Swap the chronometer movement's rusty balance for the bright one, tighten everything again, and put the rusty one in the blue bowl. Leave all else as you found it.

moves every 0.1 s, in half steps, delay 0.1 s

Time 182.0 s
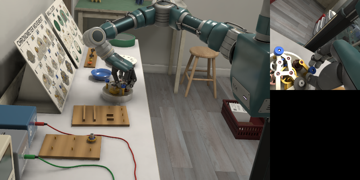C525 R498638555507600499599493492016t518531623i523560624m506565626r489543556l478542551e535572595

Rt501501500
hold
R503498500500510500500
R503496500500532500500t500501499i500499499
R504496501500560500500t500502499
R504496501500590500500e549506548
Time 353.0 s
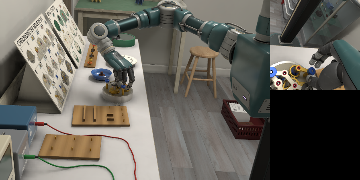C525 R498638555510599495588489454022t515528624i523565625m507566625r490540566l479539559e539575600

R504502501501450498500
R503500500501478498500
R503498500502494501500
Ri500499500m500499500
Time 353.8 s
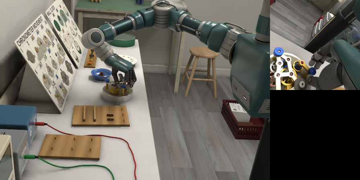C525 R499638555511599499599489492017t515529624i523561626m507562625r490540566l479539559e534574594

Ri500495500m500495500
Ri500494500m500495500
Rt500502500i500498499m500499499
Rt501510498i499496498m499497498r500500498l500500499
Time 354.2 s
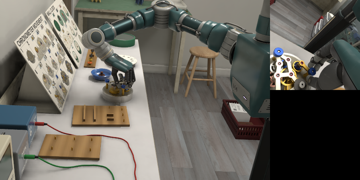C525 R499638555511599499599489492014t515528624i524556626m507557626r490540566l479539559e534574594

Rt501516496i498493497m499494497r500500497l500500497
Rt501517495i498491496m499492496r500500497e498492496
R503498497500518500500t501510497i499493497m500494497r500500497l501500497
R503498497502544501500r500500497
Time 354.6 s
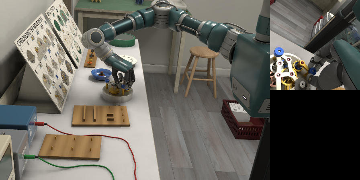C525 R499638556511599499599489492010t515531624i524555625m506556625r490540563l479540557e534574594

R503498500503574500500r500500497l501501498
R503498500503598500500r500500497l500500498e552510553
R503500500504612501500t501511497i498494498l500500498
R503498500504618501500t502512496i498493497m499494497r500501497l500500498e586510569
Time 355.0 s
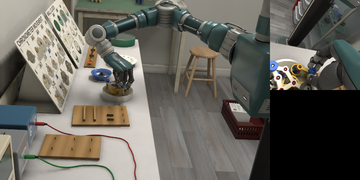C525 R499638555510599496585489448010t514531624i524555625m506556625r490540560l479540554e540575601

R503498500503618503500t502514496i498492497m499493497l500501498
R504498498503618503500t503515496m499492497
R506498500503616503500m500492496r499501499l500501499
R506498500503614503500i497492497l500501499
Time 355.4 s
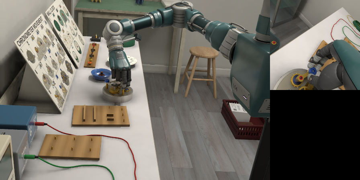C525 R499639555505600493520492402009t514532623i524554625m506556625r490541557l479541552e559578614

R504500498503606503500m500491496r500501499
R504500498504596501500t508514496m499490495r500502499
R504500498503588500500t512514496
R504500498503584500500t515512496i498490496
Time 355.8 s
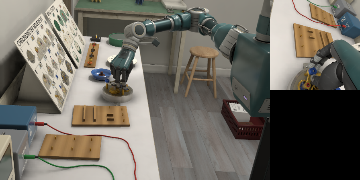C525 R498638555499600494449494414007t506534622i523555625m506557625r490542556l478542551e578584621

R508500497503582503500
R510500495504582501500t518510498m500495498
R511500494503584500500t518508498i496486494m500497499
R511500491503586500500t510506499i497490496
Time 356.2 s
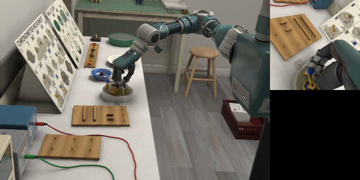C525 R498638556496600497411495455000t506540620i524557626m506551622r490543556l478542551e583586622

R508500491504590501500
R506502490504598501500
R505500491504602501500
R504500490504590501500t510510498i498486496m500494498e392466454
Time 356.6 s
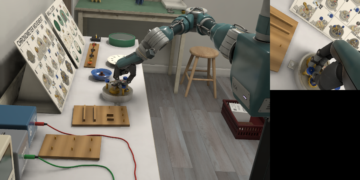C525 R498638556496600501402496517000t506540620i524558626m506552623r490543556l478542551e572583620

R504500490506570500500t511508498i498487496
R504500490503540500500t511502501i498493498m500501500r500499502l500499501
Rt509491504i499503499m500509501r500498506l501499503
Rt506482506i500509500m500512501r500499506l501498507
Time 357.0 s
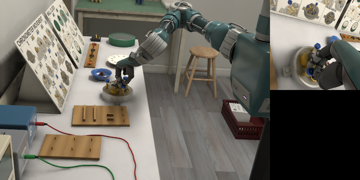C525 R498638556496600504422494562000t506547618i525555626m506553624r490543556l478541551e555577612

Rt507480506i500509499m500511501r500499504l500499505
R502504491501498498500t509477507i499507500r500500502
Rt511475507i499502500r500500502l500500502
Rt514473507r500500502
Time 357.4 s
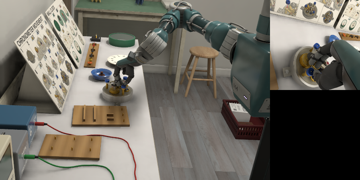C525 R498637556497600505423494563007t506544619i524565625m506565625r490541562l478540557e554577611

R506508490t516471507r500500502
Rt518469506m500499500l501500501
Rt520467506r500499501
Rt510486501r500499501
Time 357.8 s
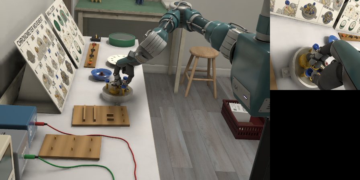C525 R499637556497600504422495563023t514527624i523565625m506566625r490541565l479540559e554577611

Rt495510499
Rt490516499
Rt492513499
hold
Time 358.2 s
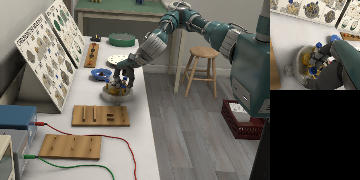C525 R499639555497600505422495562028t518522625i523565625m506565625r490540566l479540559e554578611

R502496501
hold
hold
hold
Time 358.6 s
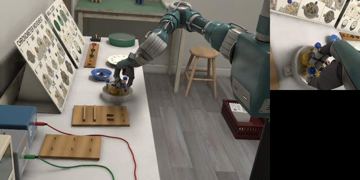C525 R499638556497600505422495562022t515528625i523565625m506565625r490540566l479540559e554578611

R501480498
R503460497t500498500i500502500m500503501
R508450497
R514454496i500502500m500502500
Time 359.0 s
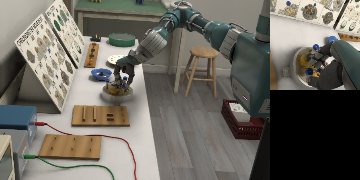C525 R499635556497600505422495562023t515528625i523566625m506566625r490540566l479540559e555577612

R518456497t500497500i500504500m500503500
R521458494t500498500i500502500m500501500
R522458493t500495500i500505500m500505500
R522458493t500498500i500501500m500502500
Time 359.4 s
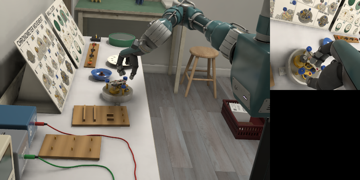C525 R502626555497600505422495562030t515525625i523569625m506569626r490540566l479540559e557575613

R522458496t500494500i500505500m500506500
R521458494t500499500i500501500m500501500e512484505
R520460496t500494500i500506500m500505500
R518466494
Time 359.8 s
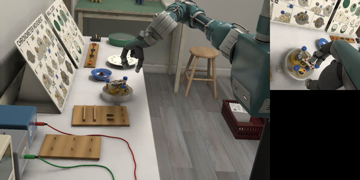C525 R506617555497600505422495562039t515520625i524573626m506574626r490540566l479540559e558572613

R511480496
hold
hold
hold
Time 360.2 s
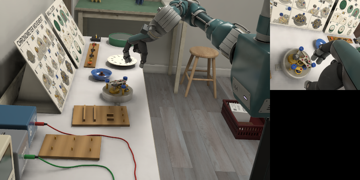C525 R508613554497600505422495562047t514516625i524578626m506577626r490540566l479540559e558570613

hold
hold
hold
R502500494
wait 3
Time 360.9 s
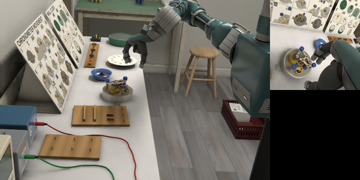C525 R508613554497600505422495562047t514516625i524578626m506577626r490540566l479540559e558570612

hold
hold
hold
hold
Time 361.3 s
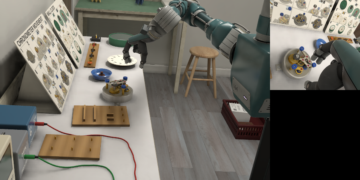C525 R508613554497600505422495562047t514516625i524578626m506577626r490540566l479540559e558570612

hold
hold
hold
hold
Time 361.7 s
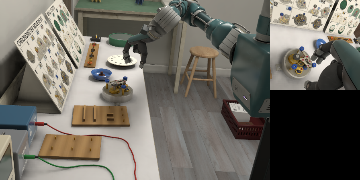C525 R508613554497600505422495562047t514516625i524578626m506577626r490540566l479540559e558570612

done
